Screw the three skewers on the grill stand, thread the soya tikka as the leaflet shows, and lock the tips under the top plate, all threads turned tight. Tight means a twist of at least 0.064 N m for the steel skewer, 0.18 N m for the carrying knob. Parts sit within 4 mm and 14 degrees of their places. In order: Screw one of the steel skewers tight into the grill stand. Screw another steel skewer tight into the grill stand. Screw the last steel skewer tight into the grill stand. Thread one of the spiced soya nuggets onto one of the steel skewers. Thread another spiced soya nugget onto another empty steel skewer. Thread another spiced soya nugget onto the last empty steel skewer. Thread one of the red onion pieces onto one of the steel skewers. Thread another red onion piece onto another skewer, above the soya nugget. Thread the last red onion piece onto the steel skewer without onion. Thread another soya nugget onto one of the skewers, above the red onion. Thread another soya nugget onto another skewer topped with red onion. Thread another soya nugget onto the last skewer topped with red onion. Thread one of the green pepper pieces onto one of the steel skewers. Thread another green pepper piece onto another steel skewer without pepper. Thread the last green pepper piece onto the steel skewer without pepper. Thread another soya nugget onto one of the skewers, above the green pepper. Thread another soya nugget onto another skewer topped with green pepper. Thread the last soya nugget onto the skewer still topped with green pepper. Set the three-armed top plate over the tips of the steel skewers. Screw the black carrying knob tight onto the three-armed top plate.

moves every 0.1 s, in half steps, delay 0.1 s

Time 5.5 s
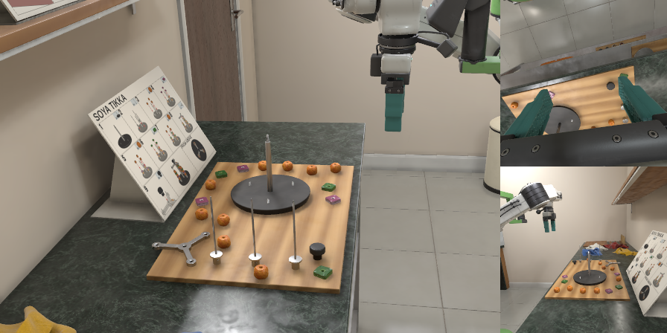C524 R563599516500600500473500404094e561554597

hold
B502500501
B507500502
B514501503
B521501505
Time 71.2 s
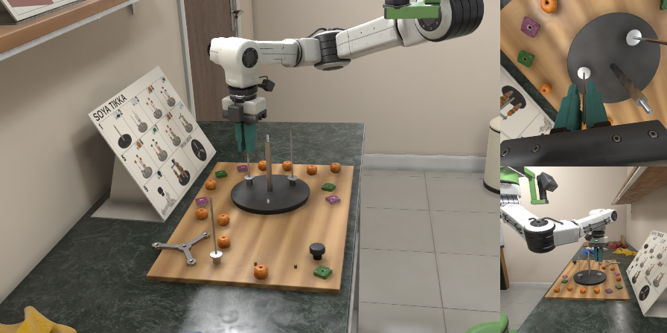C524 R491639585500600500592500461013e549592642

R502498499500388500500
R502500499500386500500
R500500500500388500500e499480507
R500500500498388501500
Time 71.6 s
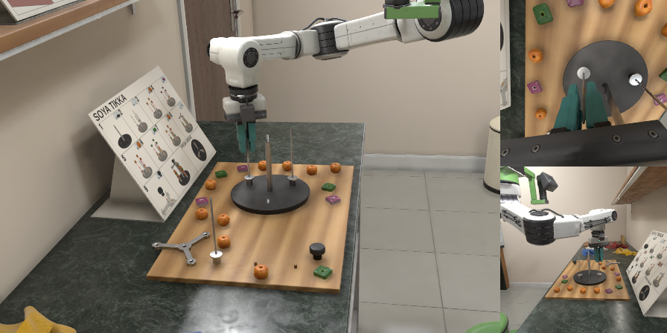C524 R491639585500600500592500540013e548587644

R500498500500388500500
R500498500500386500500
R500498500500386500500
R500500500500388500500
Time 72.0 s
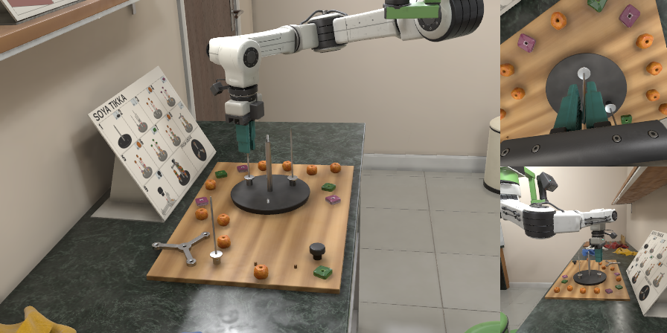C524 R491639585500600500533500594013e548581645

R500500500500388500500e499488503
R502500499500388500500
R500498500500388500500
R500498500500386500500
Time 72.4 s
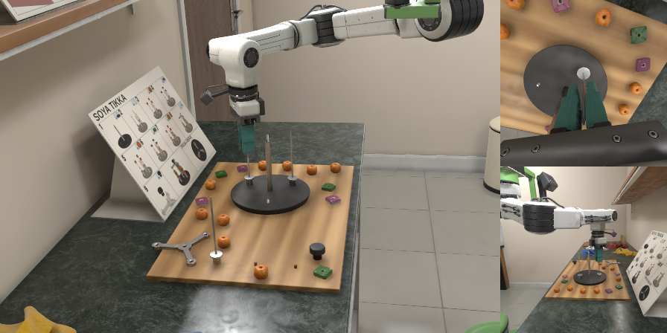C524 R491639585500600500463500593013e547579646

R500500500499386498500
R500500500500388500500
R500500500500388500500
R502498499500388500500e501494502
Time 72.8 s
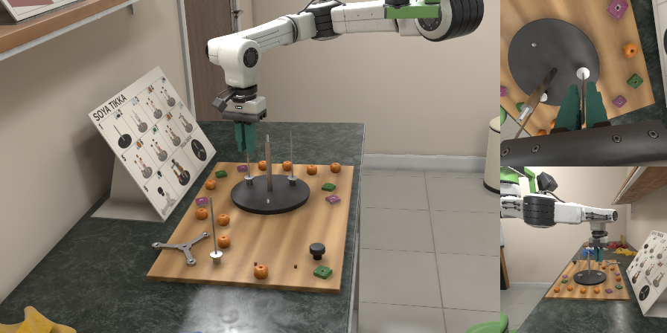C524 R491639585500600500403500526013e546573646

R500498500500388500500
R500500500500386500500
R500500500500386500500
R500500500500392500488
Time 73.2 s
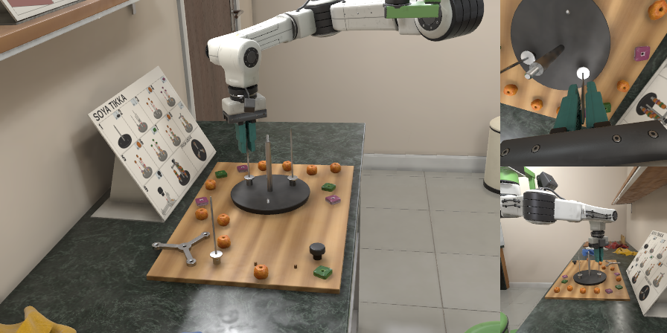C524 R491639585500600500415500447013e546571646

R500498500500410500500
R500498500499434498500
R500500500499464498500
R500500500500488500500
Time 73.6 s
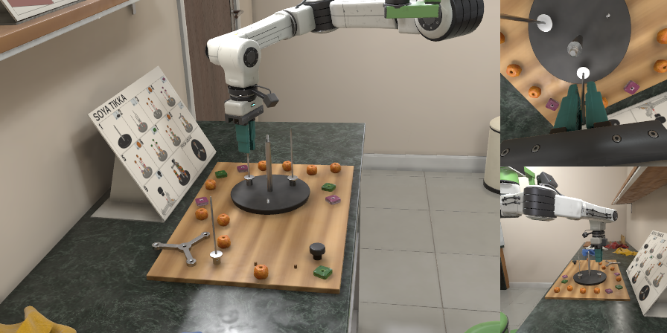C524 R491639585500600500451500413007e545569646

hold
hold
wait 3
R502498499500526500500
R502498499500558500500e503510501
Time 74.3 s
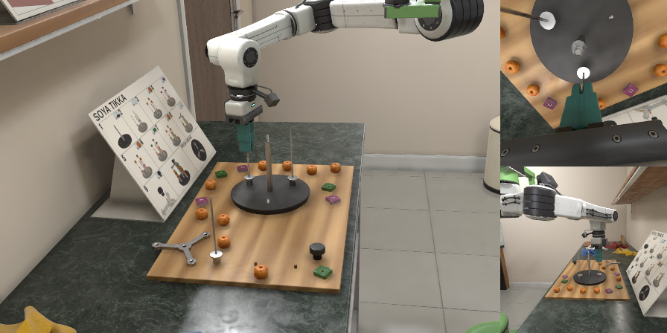C524 R491639585500600500450500414004e546569646

R502498499500586500500
R502498499500602500500
R502498499500610500500
R499498498500614500500e501518497
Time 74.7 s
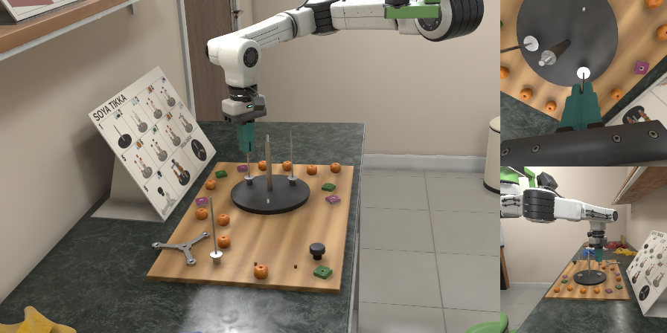C524 R491639585500600500408500461004e546572646

R499498498500614500500
R499498498500614500500
R499500498500614500500
R499500498500614500500
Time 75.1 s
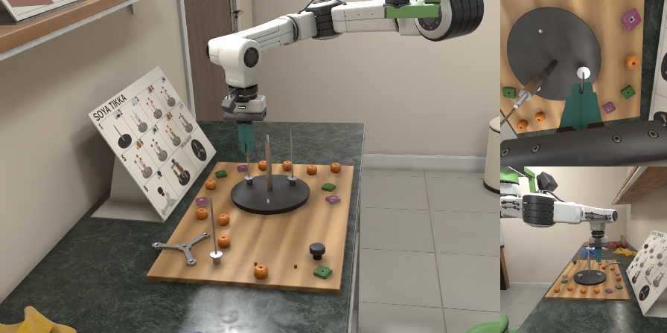C524 R491639586500600500409500541004e547575646

R499500498500614500500e500520496
R497500499500614500500
R497500499500614500500
R497500499500614500500
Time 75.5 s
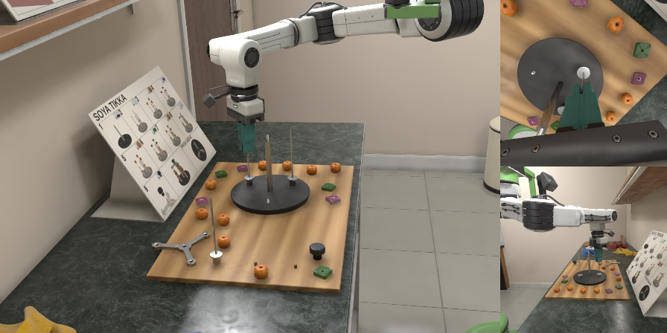C524 R491639585500600500458500591004e547578646

R497500499500614500500e502526495
R497500499500614500500
R497500499500614500500
R498500501500614500500
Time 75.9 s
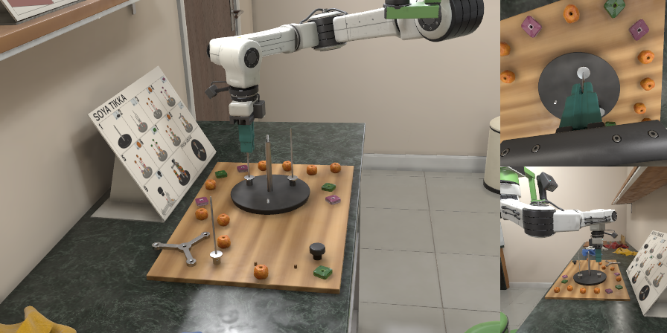C524 R491639585500600500547500588004e548583645

R498500501500614500500
R498500501500614500500e506530493
R498500501500614500500
R498500501500614500500
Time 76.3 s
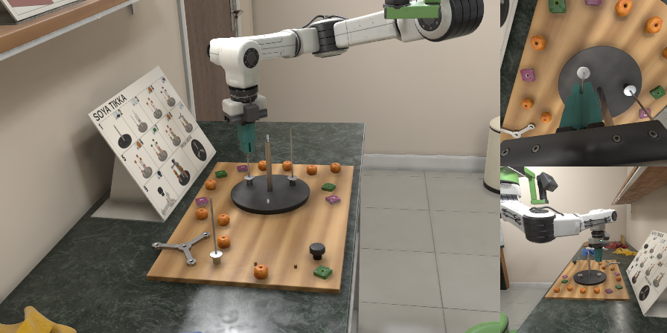C524 R491639585500600500597500525004e549588644

R498500501500614500500
R499500503498610501500
R501500502498590501500
R501500502500566500510
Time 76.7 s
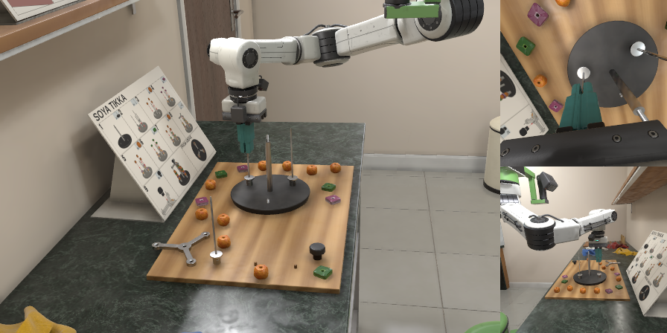C524 R491639585500600500586500448004e549593642

R500500500500536500509e504518494
hold
hold
hold
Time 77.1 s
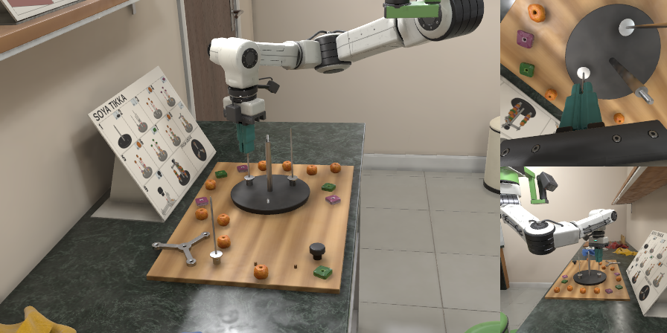C524 R491639585500600500572500430007e550596641

hold
R500498500500496500500
R500498500500474500500
R500500500500444500500
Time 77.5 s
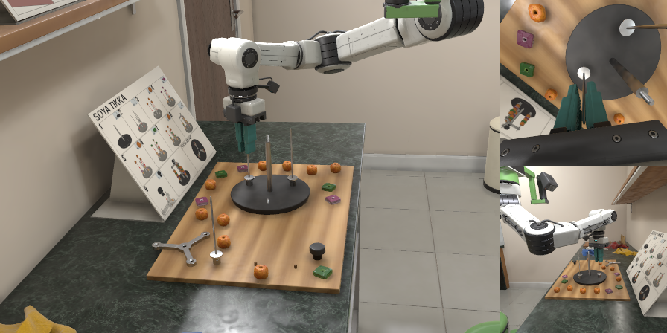C524 R491639585500600500573500431013e550596641

R500500500500416500500
R501498502500398500500
R500498500498390501500
R500500500500388500500
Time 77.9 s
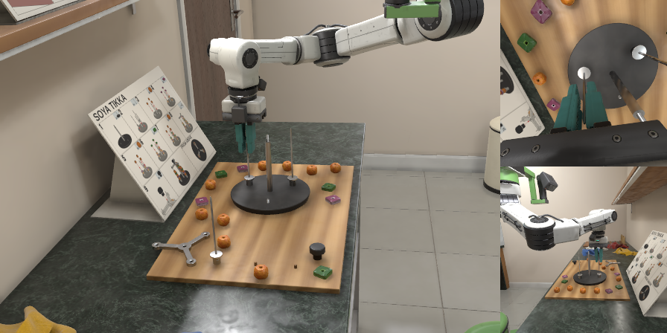C524 R491639585500600500599500490013e549589644

R502500499500388500500
R502498499500386500500e495480504
R500498500500386500500
R500500500500388500500
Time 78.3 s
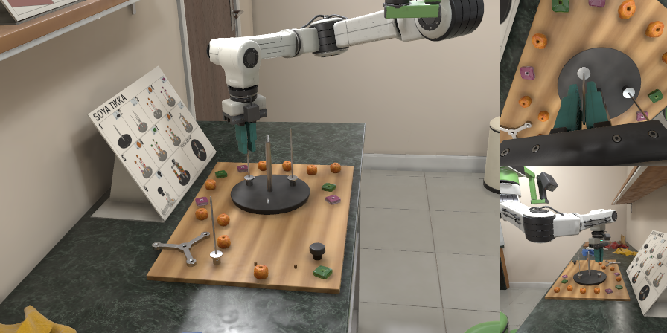C524 R491639585500600500582500558013e548585645

R500498500500388500500
R500500500500388500500
R500500500500388500500
R502500499500386500500e499486503
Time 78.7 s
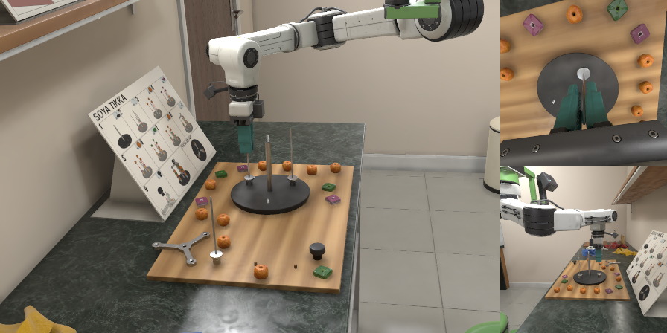C524 R491639585500600500503500600013e547579646

R500498500500386500500
R500500500499388498500
R500498500499388498500
R500498500498388501500
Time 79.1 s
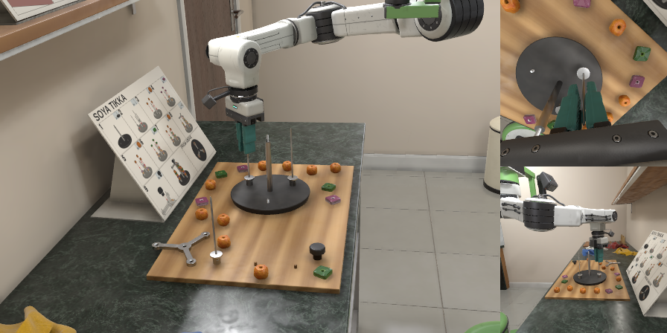C524 R491639585500600500429500570013e546575646

R503500501500386500500e502490504
R500500500500386500500
R500498500500388500500
R500498500500388500500
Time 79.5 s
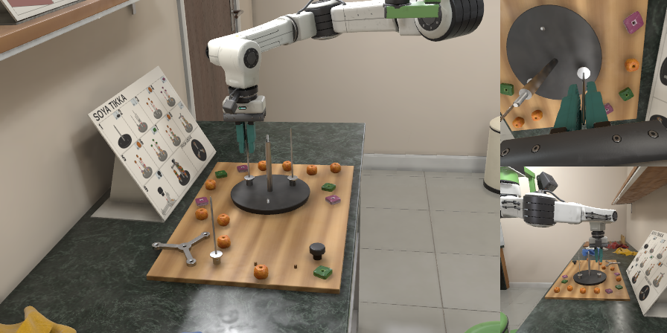C524 R491639585500600500400500495013e546572646

R500500500500388500500
R500500500500390500488
R500498500500410500500e501496502
R502498499500434500500
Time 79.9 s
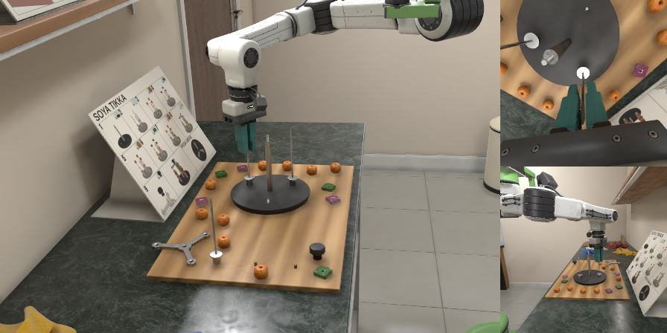C524 R491639585500600500427500432013e546570646

R500500500500464500500
hold
R500500500
hold
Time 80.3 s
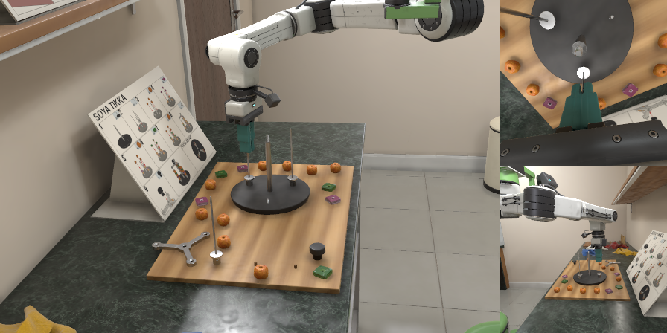C524 R491639585500600500452500413003e546570646

hold
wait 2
R500500500500528500500
R500500500500558500500
R500500500500584500500
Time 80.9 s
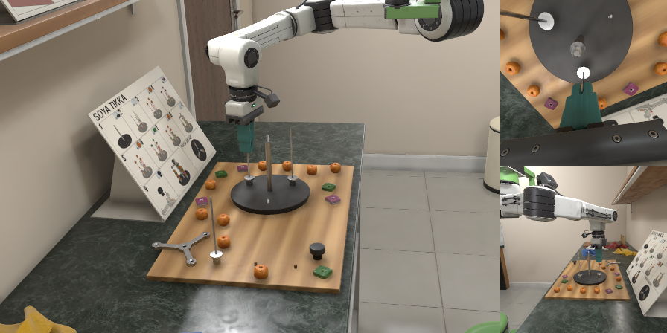C524 R491639585500600500445500416003e546570646

R500500500500602500500
R500500500500610500500e501518497
R500500500500612500500
R499500498500614500500
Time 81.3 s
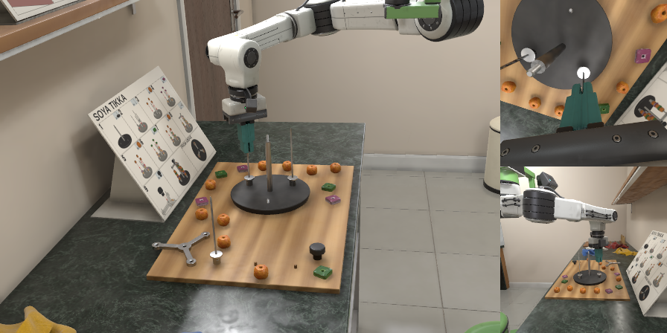C524 R491639585500600500402500481003e546573646

R499500498500614500500
R499500498498612501500
R499500498498612501500e504520498
R499500498500612500500
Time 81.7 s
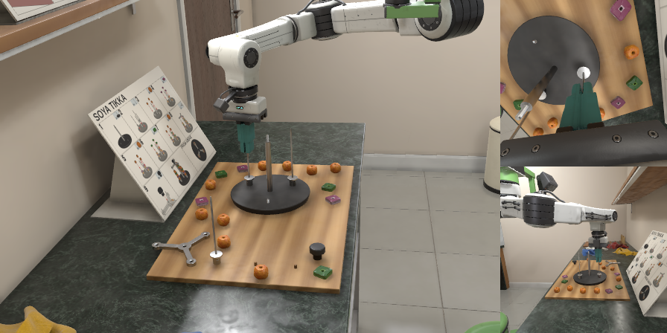C524 R491639585500600500419500559003e547576646

R499500498500614500500
R499500498500614500500
R498500501500612500500e506524499
R498500501500612500500
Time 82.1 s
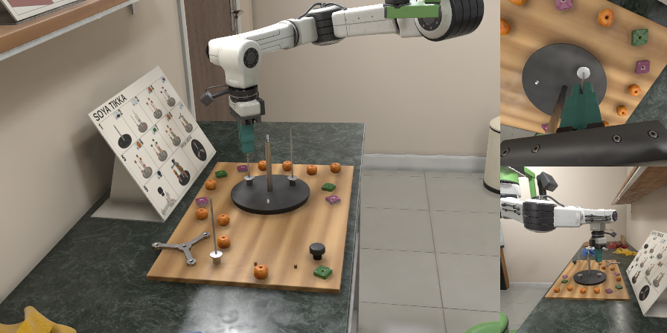C524 R491639585500600500488500599003e547580646

R498500501500614500500
R497500499500614500500
R498500501500612500500e504526494
R498500501500612500500
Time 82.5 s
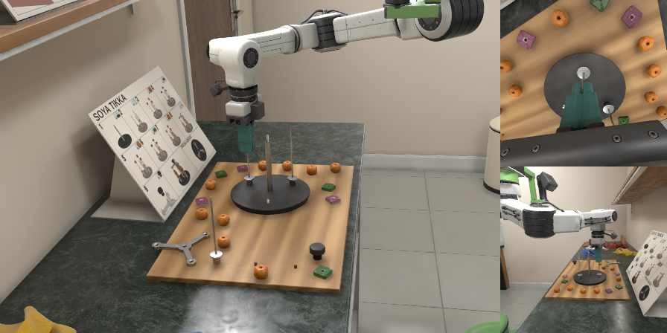C524 R491639585500600500565500576003e548584645

R498500501500614500500
R498500501500614500500
R500500500500612500500
R500500500500612500500e504532489
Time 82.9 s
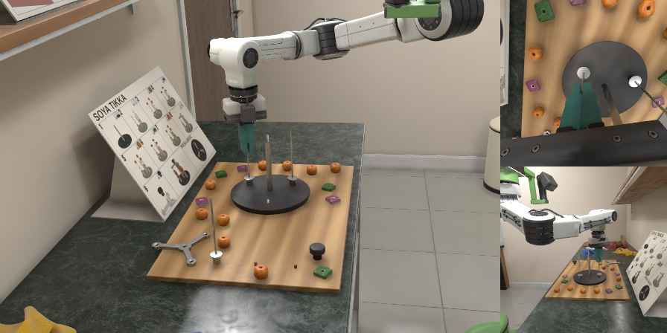C524 R491639585500600500599500515003e549588644

R500500500500610500500
R500500500500590500500
R500500500500566500510
R500500500500536500509
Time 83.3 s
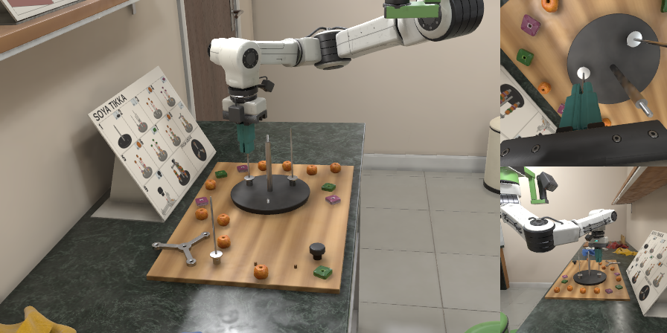C524 R491639585500600500579500438004e550595642

hold
hold
R500500500500494500500
R500500500500472500500
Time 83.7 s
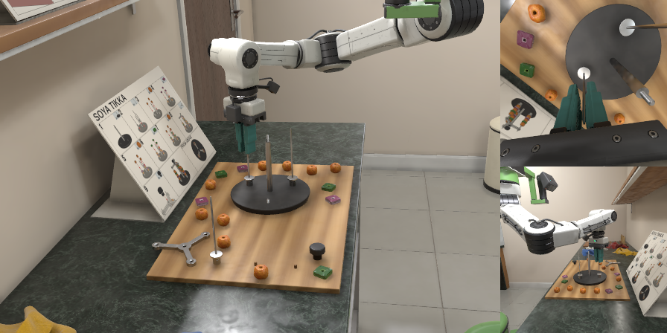C524 R491639585500600500572500431013e550595642

R500500500500446500500
R500498500500418500500
R500498500500398500500e497478508
R502498499500388500500
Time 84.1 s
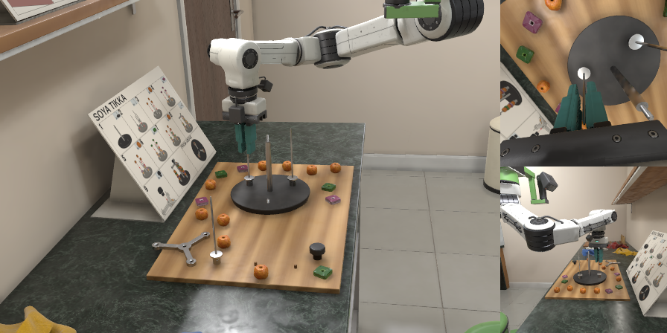C524 R491639585500600500595500470013e549591643

R500500500500386500500
R500500500500388500500
R500500500500388500500
R502498499500388500500
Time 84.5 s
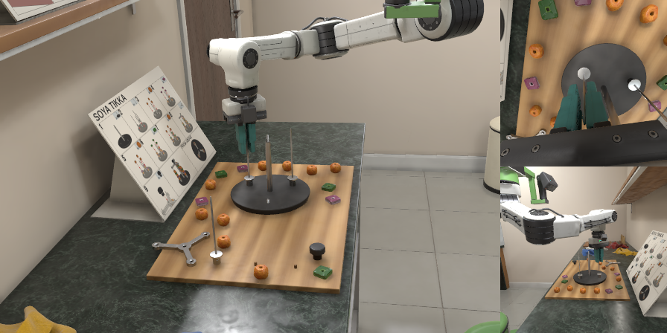C524 R491639585500600500587500549013e548585645

R500498500500388500500e498482505
R500500500498386501500
R500500500499386498500
R500498500500388500500
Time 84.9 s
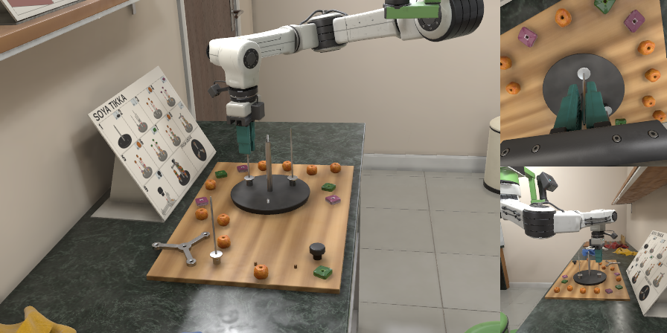C524 R491639585500600500523500597013e547580646

R502500499500388500500
R501498502500388500500
R500498500500386500500e498488501
R499498498498386501500
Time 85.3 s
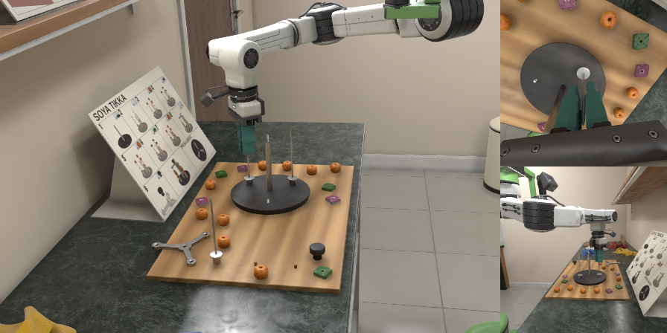C524 R491639585500600500454500589013e547577646

R500500500500388500500
R501500502500388500500
R500500500500388500500
R500498500500388500500
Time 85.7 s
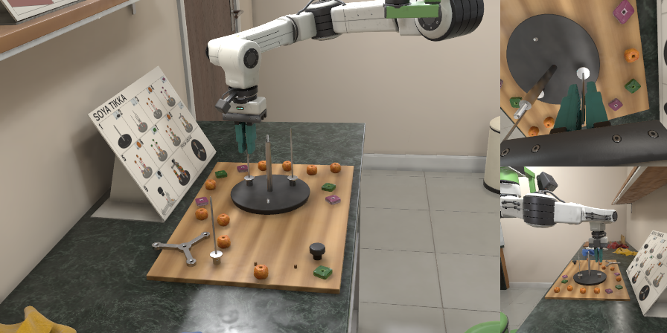C524 R491639585500600500401500516013e546573646

R502500499500386500500e497492499
R500500500500386500500
R500498500500392500488
R500498500500410500500
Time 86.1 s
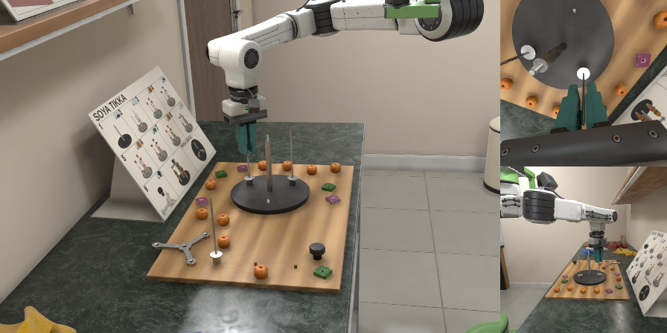C524 R491639585500600500421500439013e546570646

R502500499500434500500
R500500500500464500500
hold
hold
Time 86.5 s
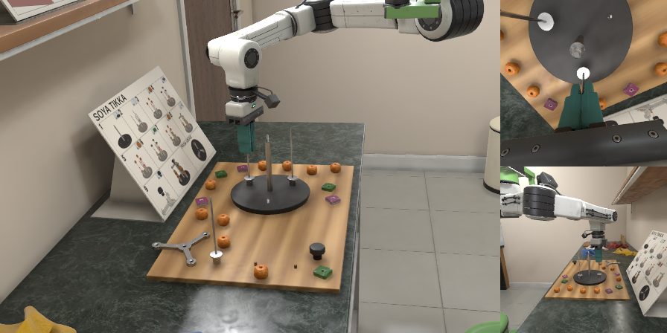C524 R491639585500600500451500413004e546569646

hold
hold
R500498500500500500500
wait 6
R499498498500528500500
R499498498500558500500e499508498
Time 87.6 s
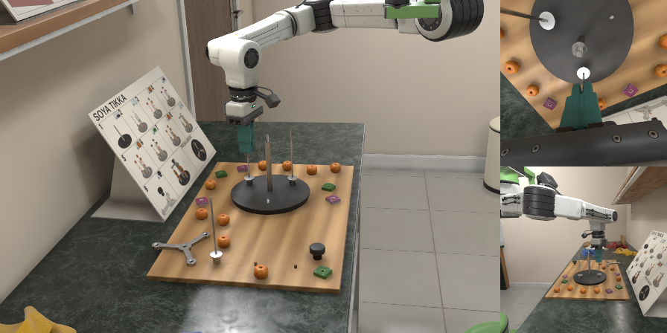C524 R491639585500600500445500416004e545569646

R499498498500584500500
R500498500500602500500
R500498500500612500500e502514499
R499498498500614500500
